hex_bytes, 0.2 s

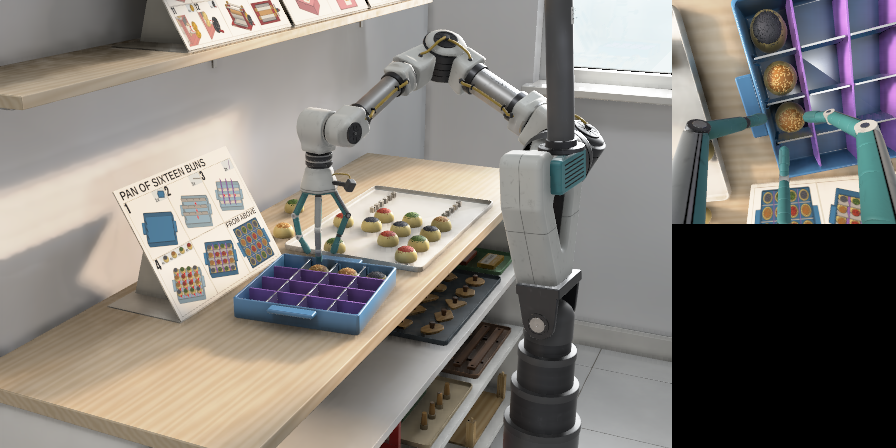R -40 750 1980, 0 100 0, -89 0 -46, 55, tips 0 -33 199, 32 18 200, -28 16 199. Base. Camera 821, 0 33 95, 100 0 0

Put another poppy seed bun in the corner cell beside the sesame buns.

6826408067F08146D2AF68007F680D8008008007FA80580D800800800
